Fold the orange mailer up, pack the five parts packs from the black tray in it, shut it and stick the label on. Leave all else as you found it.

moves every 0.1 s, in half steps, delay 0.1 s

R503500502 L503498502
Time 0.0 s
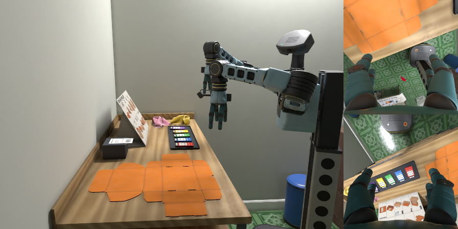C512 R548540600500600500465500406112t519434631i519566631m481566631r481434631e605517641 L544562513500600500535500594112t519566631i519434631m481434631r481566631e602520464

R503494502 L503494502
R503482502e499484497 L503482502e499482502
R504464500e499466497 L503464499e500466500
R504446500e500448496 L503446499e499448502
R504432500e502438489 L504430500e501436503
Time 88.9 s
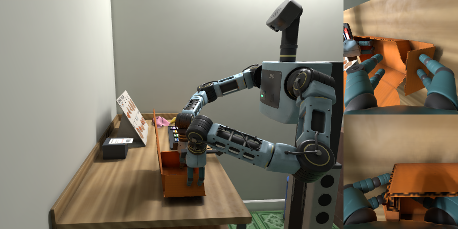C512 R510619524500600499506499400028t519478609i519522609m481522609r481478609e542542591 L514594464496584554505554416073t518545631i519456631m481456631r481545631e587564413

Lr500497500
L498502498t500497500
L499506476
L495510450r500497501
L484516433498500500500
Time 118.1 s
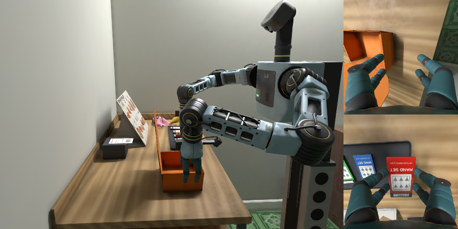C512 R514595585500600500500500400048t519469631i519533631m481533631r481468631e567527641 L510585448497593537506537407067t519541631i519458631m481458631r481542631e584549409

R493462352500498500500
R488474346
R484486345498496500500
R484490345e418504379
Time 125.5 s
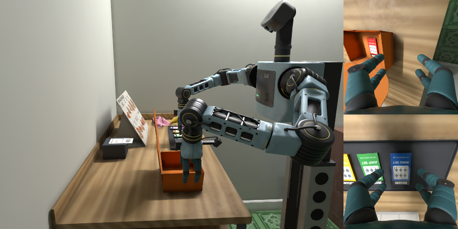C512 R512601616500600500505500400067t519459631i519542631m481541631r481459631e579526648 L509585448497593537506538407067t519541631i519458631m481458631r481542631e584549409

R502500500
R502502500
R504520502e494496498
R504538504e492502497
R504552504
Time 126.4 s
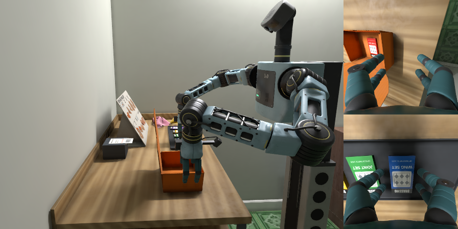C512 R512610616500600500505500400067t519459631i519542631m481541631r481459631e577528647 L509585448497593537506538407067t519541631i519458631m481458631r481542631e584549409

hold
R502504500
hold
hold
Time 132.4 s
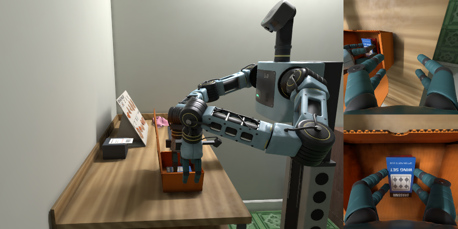C512 R503608497501600500506500400049t519468630i519533631m481533631r481468631e541537562 L509585448497593537506538407067t519541631i519458631m481458631r481542631e584549409

R502510504500500502500
hold
hold
hold
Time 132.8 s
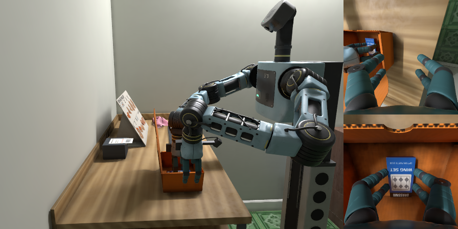C512 R503611497500600500506500400049t519468630i519533631m481533631r481468631e542539562 L509585448497593538506538408067t519541631i519458631m481458631r481542631e584549409

hold
hold
R502498504
R502498506
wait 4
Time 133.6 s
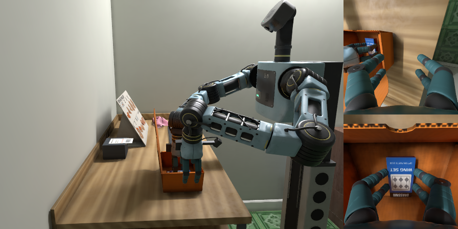C512 R503611498500600500506500400049t519468630i519533631m481533631r481468631e542539562 L509585448497593538506538408067t519541631i519458631m481458631r481542631e584549409

R502498502t500506499i500490498m500490498r500510498
Rt500501500i500501500m500501500r500500501
Rt500498500i500502500m500502500r500498500
Rt500496500i500504500m500504500r500496500
Rt500492500i500507500m500507500r500492500
Rt500492500i500507500m500507500
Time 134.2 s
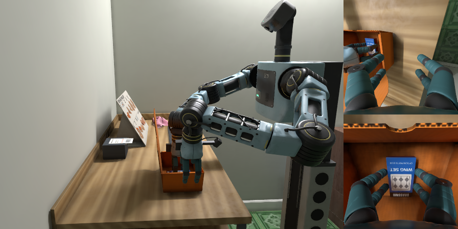C512 R503611498500600500506500400055t519465631i519536631m481536631r481465631e542539562 L509585448497593538506538408067t519541631i519458631m481458631r481542631e584549409

Rt500495500i500504500m500505500r500495500
Rm500502500r500498500
R502492502
R502480502
R502450504
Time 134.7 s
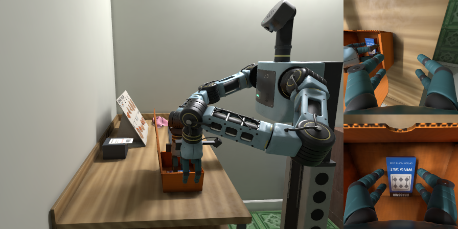C512 R503611498500600500506500400066t519459631i519541631m481541631r481459631e542539562 L509585448497593538506538408067t519541631i519458631m481458631r481542631e584549409

R502412504
R503384512e478442527
R504372528
R508390558
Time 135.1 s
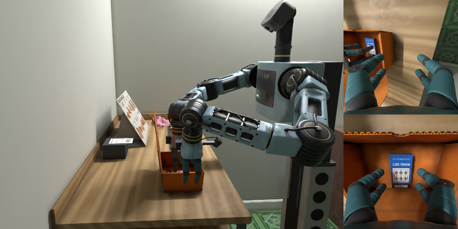C512 R503600498500600500506500400066t519459631i519541631m481541631r481459631e539534565 L509585448497593538506538408067t519541631i519458631m481458631r481542631e584549409

R510428596
R510464626
R511488646500498498500
R511498652
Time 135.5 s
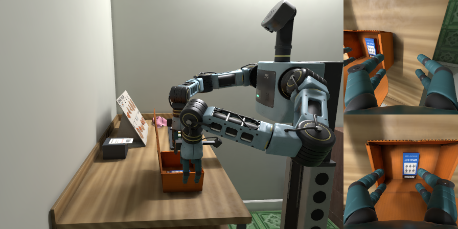C512 R504587509499600500506500400066t519459631i519541631m481541631r481459631e536528579 L509585447497593538506538408067t519541631i519458631m481458631r481542631e584549409

R512502654e519498637
R514504653e528494631
R514504653
R514504655502498498500
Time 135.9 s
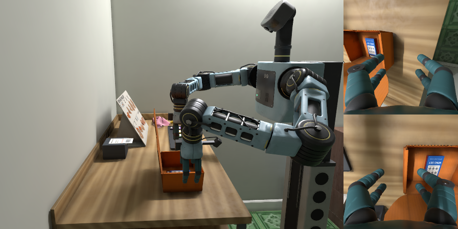C512 R505587532499600499507499400066t519459631i519541631m481541631r481459631e538528602 L509585448497593538506538408067t519541631i519458631m481458631r481542631e584549409

R512504656
R512504656
R512504654
R514504653
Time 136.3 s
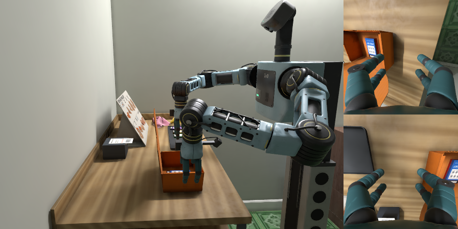C512 R506587555499600499508499400066t519459631i519541631m481541631r481459631e546527621 L509585448497593538506538408067t519541631i519458631m481458631r481542631e584549409

R514504653
R514504653e583488579
R512504654502498498500e585486571
R512504654e580484559
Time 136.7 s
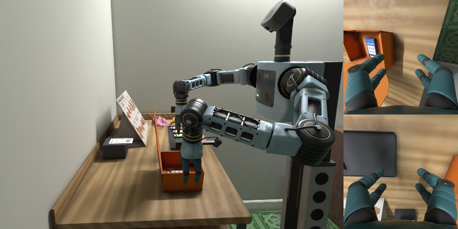C512 R508588578499600499508499400066t519459631i519541631m481541631r481459631e559526636 L509585448497593538506538408067t519541631i519458631m481458631r481542631e584549409

R511504652
R511504652
R513502651
R513508649
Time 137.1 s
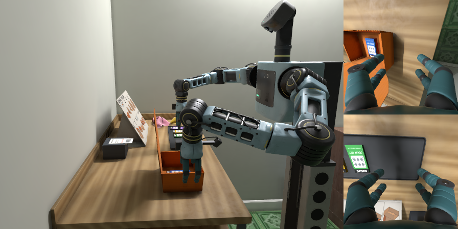C512 R509589602500600499509499400066t519459631i519541631m481541631r481459631e572524645 L509585448497593538506538408067t519541631i519458631m481458631r481542631e584549409

R511518648
R509540638502498500500
R504568624
R502572594
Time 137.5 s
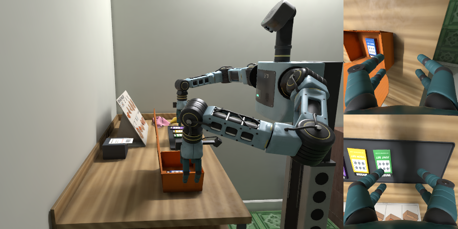C512 R511591624500600499509499400066t519459631i519541631m481541631r481459631e582523649 L510585448497593538506538408067t519541631i519458631m481458631r481542631e584549409

R502554558
R502528528
hold
hold
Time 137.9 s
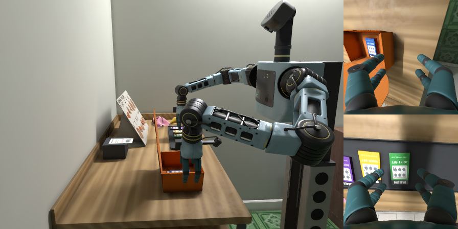C512 R511600636500600499510499401066t519459631i519541631m481541631r481459631e584525650 L509585448497593537506538407067t519541631i519458631m481458631r481542631e584549409

hold
hold
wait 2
R502500496
R502500494
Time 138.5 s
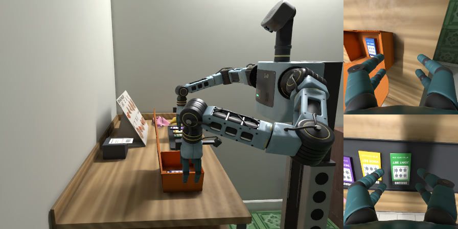C512 R511601637500600500510500400066t519459631i519541631m481541631r481459631e584525650 L509585448497593537506538407067t519541631i519458631m481458631r481542631e584549409

hold
hold
hold
hold
R502518502
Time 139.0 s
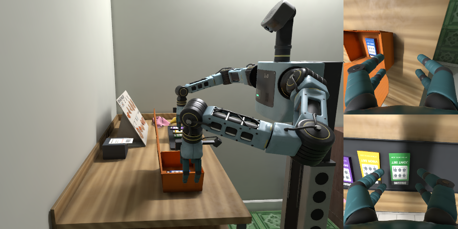C512 R511601636500600500510500400066t519459631i519541631m481541631r481459631e583525649 L509585448497593537506538407067t519541631i519458631m481458631r481542631e584549409

R502538504
R502554504
R502556504
R504550502
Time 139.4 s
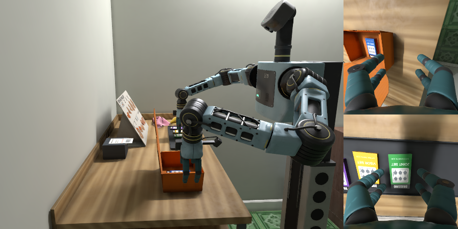C512 R511607637500600500510500400066t519459631i519541631m481541631r481459631e582526649 L509585448497593537506538407067t519541631i519458631m481458631r481542631e584549409

R504538502
R504524500500498502500
hold
hold
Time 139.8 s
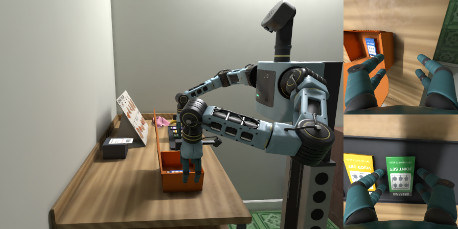C512 R511613637500600500510500401066t519459631i519541631m481541631r481459631e581528648 L509585448497593537506538407067t519541631i519458631m481458631r481542631e584549409

R502500500500500500500
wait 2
Rt500506500i500494500m500495500r500505500
hold
Rm500495500r500505500
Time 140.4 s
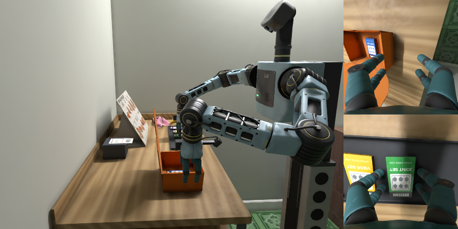C512 R511613637500600500510500401065t519460631i519541631m481541631r481459631e581528648 L509585448497593537506538407067t519541631i519458631m481458631r481542631e584549409

Rt500505500i500495500m500495500r500505500
Rt500505500i500495500m500495500r500505500
Rt500505500i500495500m500495500r500505500
Rt500499500i500500501m500499500r500505500
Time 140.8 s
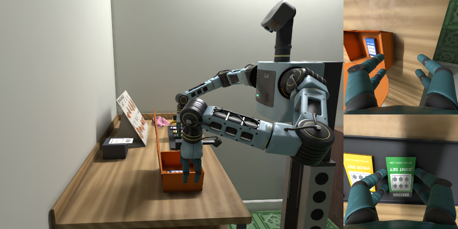C512 R511613637500600500510500401052t519466631i519535631m481535631r481466631e581528648 L509585448497593537506538407067t519541631i519458631m481458631r481542631e584549409

Rt500504500i500493499m500493499r500507499
Rt500509498i500484497m500485497r500514497
Rt500514497i500477495m500478495r500520495
R502496498
R502480496
R502458494t500512498
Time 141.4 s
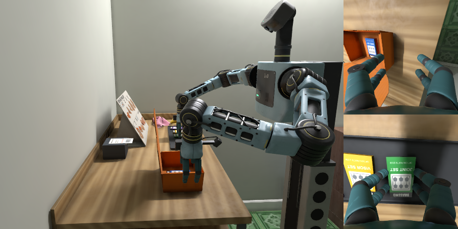C512 R511613637500600500510500401049t519468630i519533631m481533631r481468631e581528648 L509585448497593537506538407067t519541631i519458631m481458631r481542631e584549409

R501428488
R503408482
R503422486
hold
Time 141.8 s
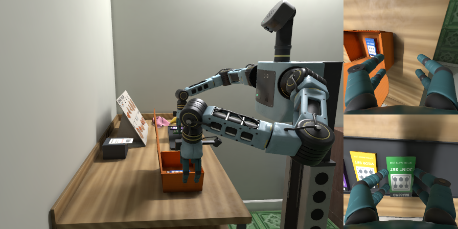C512 R511604635500600500510500401049t519468630i519533631m481533631r481468631e583526649 L509585448497593537506538407067t519541631i519458631m481458631r481542631e584549409

hold
hold
hold
hold
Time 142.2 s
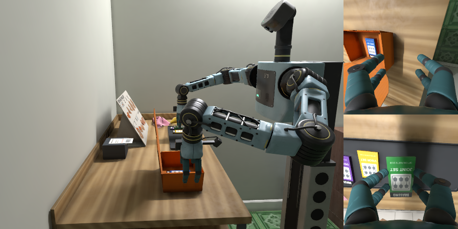C512 R511599634500600500510500401049t519468630i519533631m481533631r481468631e584525650 L509585448497593537506538407067t519541631i519458631m481458631r481542631e584549409

R505474458
R507452417e488488499
R504442377
R503446360
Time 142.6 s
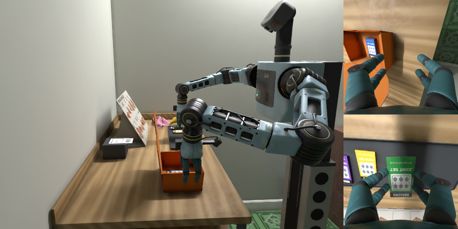C512 R511596630500600500510500401049t519468630i519533631m481533631r481468631e584524650 L509585448497593537506537407067t519541631i519458631m481458631r481542631e584549409

R499462350
R496476346
R494486344498502500500
R492492342
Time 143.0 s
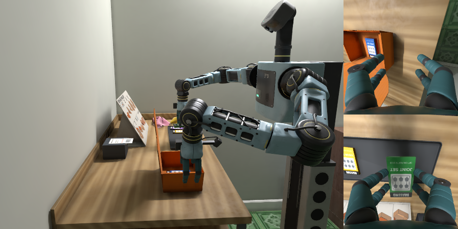C512 R511589608500600501510501401049t519468630i519533631m481533631r481468631e576524647 L509585448497593537506537407067t519541631i519458631m481458631r481542631e584549409

R492494342e406510438
R492496342e405508430
R492496342500502500500e405508418
R492496342e410508411
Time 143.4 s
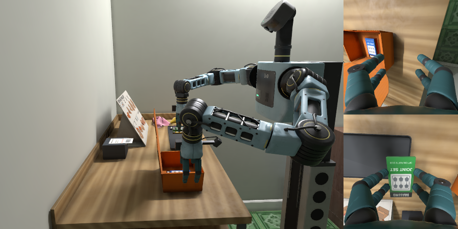C512 R509588584500600500509500400049t519468630i519533631m481533631r481468631e562525638 L509585448497593537506537407067t519541631i519458631m481458631r481542631e584549409

R492496344e414512399
R492496344e419506391
R492496342
R492496342498502502500
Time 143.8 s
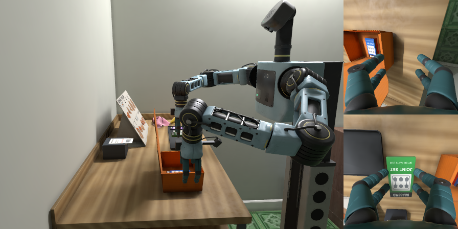C512 R507588560501600501508501400049t519468630i519533631m481533631r481468631e548527624 L509585448497593537506537407067t519541631i519458631m481458631r481542631e584549409

R492496344
R492496344
R492496344
R492496344
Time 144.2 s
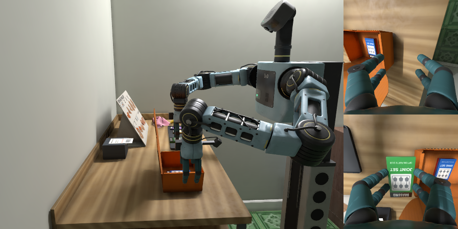C512 R505587535501600501508501400049t519468630i519533631m481533631r481468631e539528604 L509585448497593537506537407067t519541631i519458631m481458631r481542631e584549409

R492496344496502502500e491500348
R493502350e502498344
R494526370498502502500e517506361
R496556398
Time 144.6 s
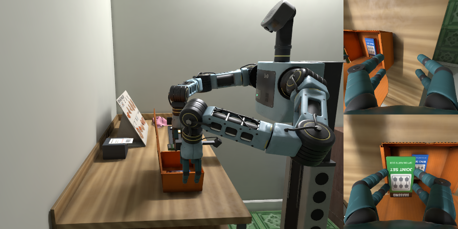C512 R504587511501600501507501400049t519468630i519533631m481533631r481468631e536528580 L509585448497593537506538407067t519541631i519458631m481458631r481542631e584549409

R498588436
R498604470
R500598492
R500578502
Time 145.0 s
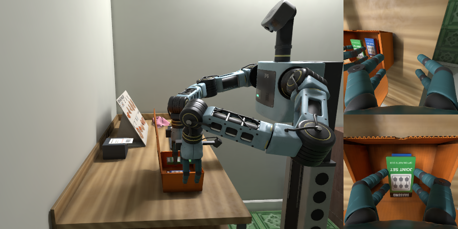C512 R503598498501600501506501400049t519468630i519533631m481533631r481468631e539533564 L510585447497593538506538408067t519541631i519458631m481458631r481542631e584549409

R500550504
hold
hold
hold
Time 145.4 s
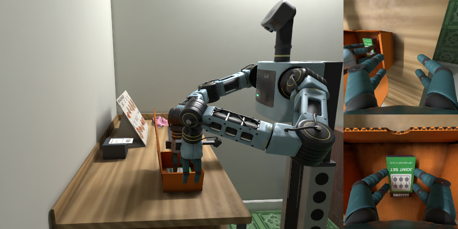C512 R503608497500600500506500400049t519468630i519533631m481533631r481468631e541538562 L509585448497593538506538408067t519541631i519458631m481458631r481542631e584549409

hold
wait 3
R504498504
R504498506
hold
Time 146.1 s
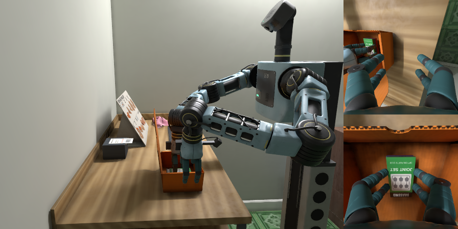C512 R503608497500600500506500400049t519468630i519533631m481533631r481468631e541538562 L509585448497593538506538408067t519541631i519458631m481458631r481542631e584549409

R502498506
hold
hold
hold
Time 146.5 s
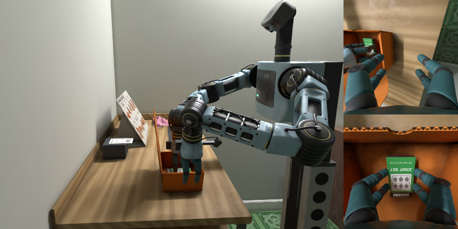C512 R503608498500600500506500400049t519468630i519533631m481533631r481468631e541538563 L509585448497593538506538408067t519541631i519458631m481458631r481542631e584549409

Rt500506499i500489498m500490498r500510498
Rt500499500i500499500m500499500r500499500
Rt500498500i500502500m500502500r500498500
Rt500496500i500504500m500504500r500496500
Rt500493500i500508500m500508500r500493500
Rt500492500i500508500m500508500r500492500
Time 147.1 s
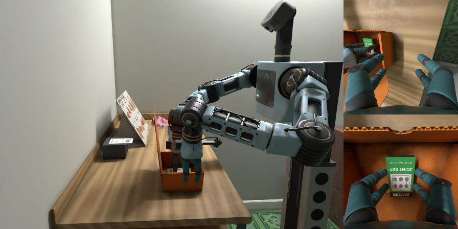C512 R503608498500600500506500400055t519465630i519536631m481536631r481465631e541538563 L509585448497593538506538408067t519541631i519458631m481458631r481542631e584549409

Rt500495500i500504500m500505500r500495500
Rm500501500
R502492502
R502478502
R502446502
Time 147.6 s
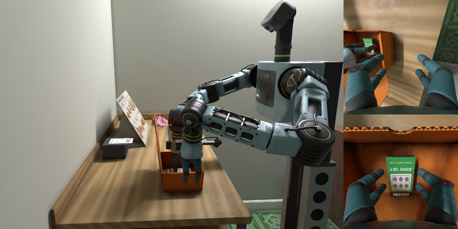C512 R503608498500600500506500400067t519459630i519541631m481541631r481459631e541538563 L509585448497593538506538408067t519541631i519458631m481458631r481542631e584549409

R502406502e485454513
R503384520e478444537
R505386550e474444566
R505412588
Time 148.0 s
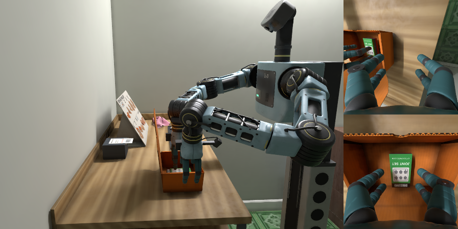C512 R503597498500600500506500400066t519459630i519541631m481541631r481459631e539533565 L509585448497593538506538408067t519541631i519458631m481458631r481542631e584549409

R507446620500502498500
R507476644
R508492654
R510500658502502498500e517500643
